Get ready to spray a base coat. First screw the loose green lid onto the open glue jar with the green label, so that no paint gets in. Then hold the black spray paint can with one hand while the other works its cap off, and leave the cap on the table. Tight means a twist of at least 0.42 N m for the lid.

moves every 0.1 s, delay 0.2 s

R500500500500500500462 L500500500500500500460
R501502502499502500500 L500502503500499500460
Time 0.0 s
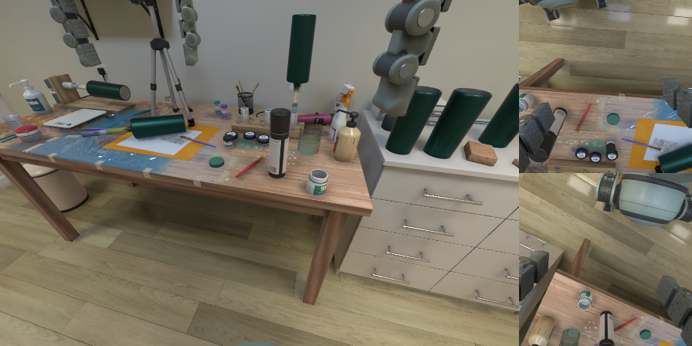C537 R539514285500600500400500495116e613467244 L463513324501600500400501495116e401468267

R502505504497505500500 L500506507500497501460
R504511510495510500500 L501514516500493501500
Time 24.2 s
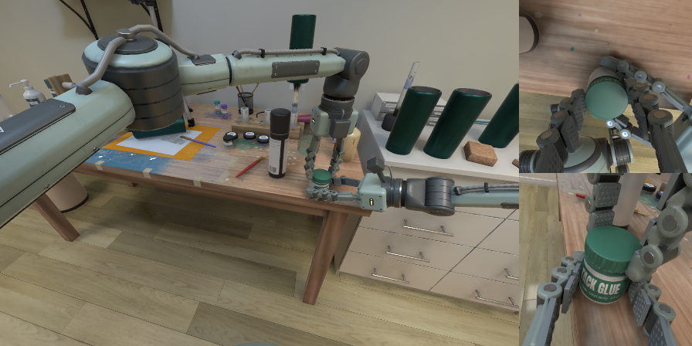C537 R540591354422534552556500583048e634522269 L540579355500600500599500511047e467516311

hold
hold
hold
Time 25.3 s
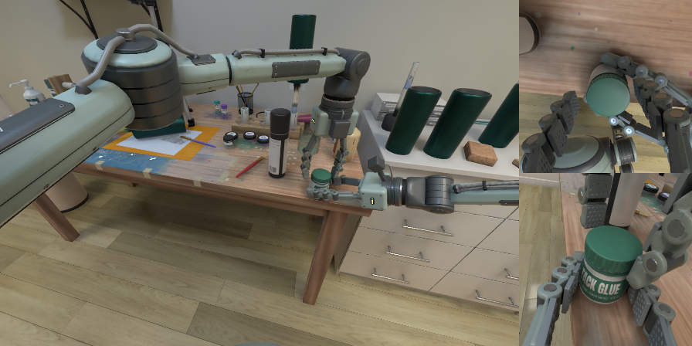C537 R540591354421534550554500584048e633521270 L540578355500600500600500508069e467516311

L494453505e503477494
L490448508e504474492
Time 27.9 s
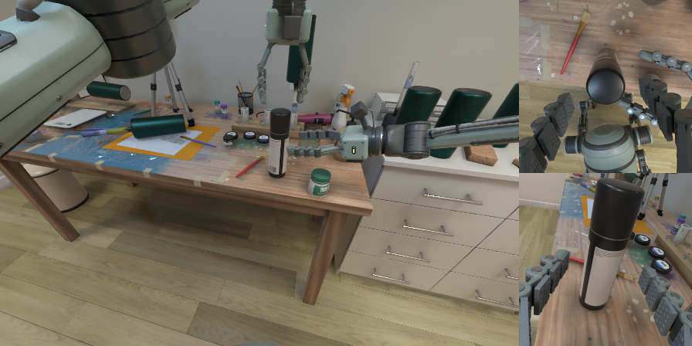C537 R525566369414526544546500589082e623508281 L514540374500600500600500508077e469501307

R483506508e489505514 L501520500e492505503
R488504506e492504510 L500515500
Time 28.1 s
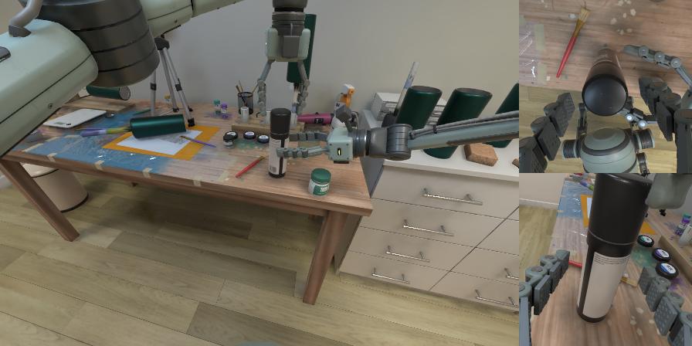C537 R519569372414526544546500589082e619508287 L514547374500600500600500508077e463503309

R494502503 L500508500
hold
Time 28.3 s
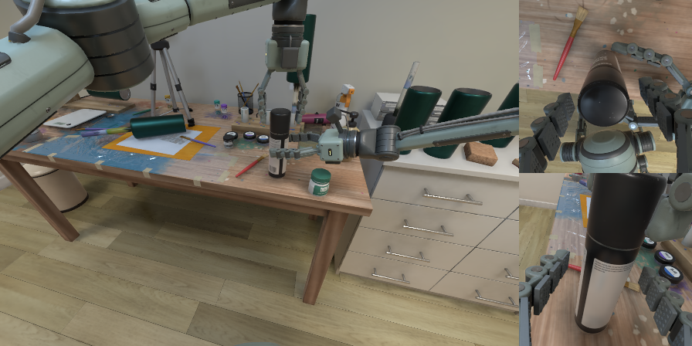C537 R516570373414526544546500589082e616510291 L514551374500600500600500508077e461505310

hold
R500500500500500500460 L500499500500501500468
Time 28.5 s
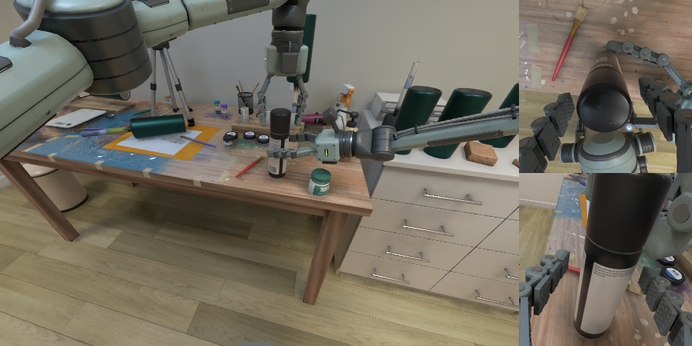C537 R515571374414526544546500589082e615510292 L514552374500600500600500508077e460505310

hold
L500500500500500500500
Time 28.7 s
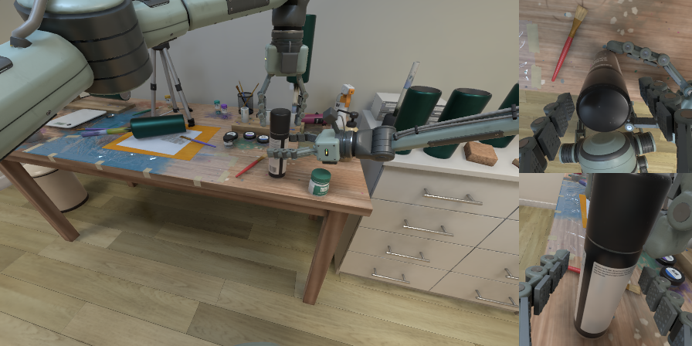C537 R515571374414526544546500589082e615510292 L514552374500600500600500508077e460505310

hold
hold
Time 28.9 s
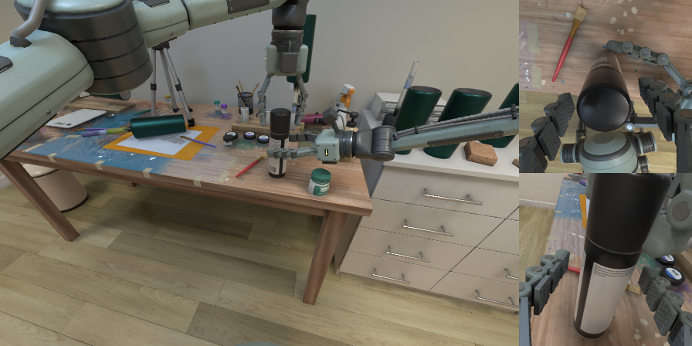C537 R515571374414525544546500589082e615510292 L514552374500600500600500507073e460505310

hold
hold
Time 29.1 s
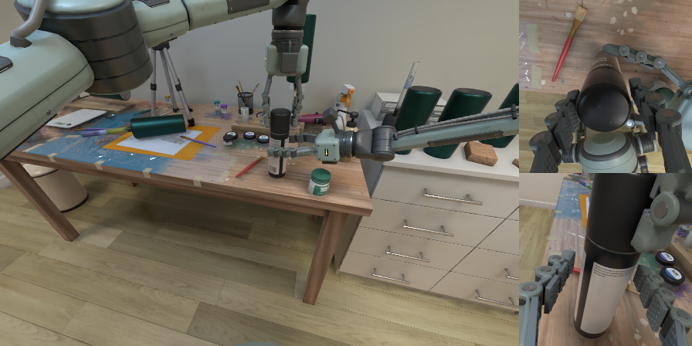C537 R515571374414526544546500589064e615510292 L514552374500600500600500508052e460505310

hold
hold
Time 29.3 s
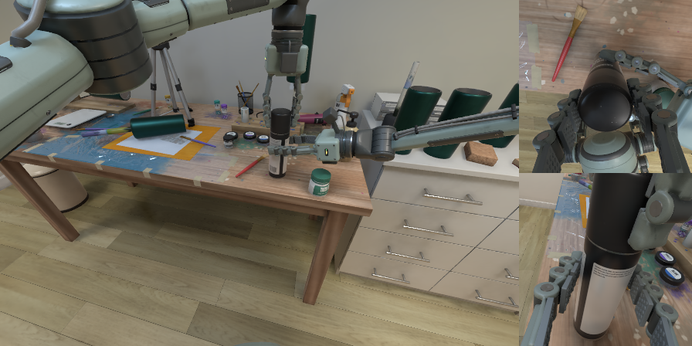C537 R515571374414526544546500589052e615510292 L514552374500600500600500508051e460505310

L500500500500500500490
hold
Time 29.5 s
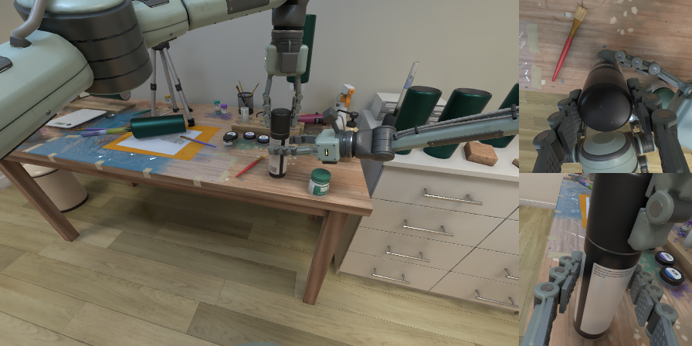C537 R515571374414526544546500589051e615510292 L514552374500600500600500508051e460505310

hold
hold
hold
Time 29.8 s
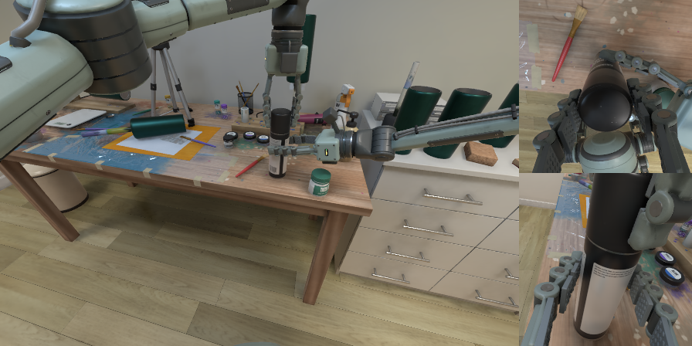C537 R515571374414526544546500589051e615510292 L514552374500600500600500508051e460505310

hold
L500497500
L500494500
L500491500
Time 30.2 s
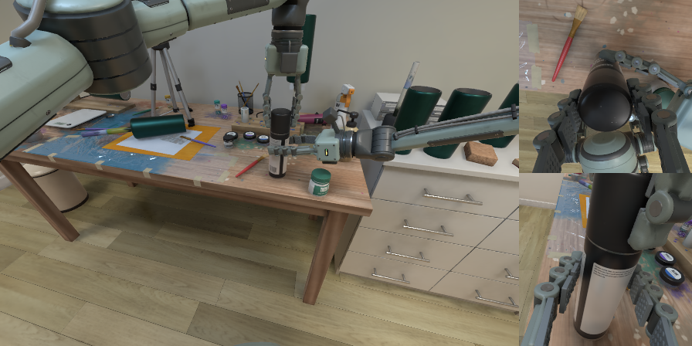C537 R515571374414526544546500589051e615510292 L514552374500600500600500508051e460505310

L500492500
L500491500
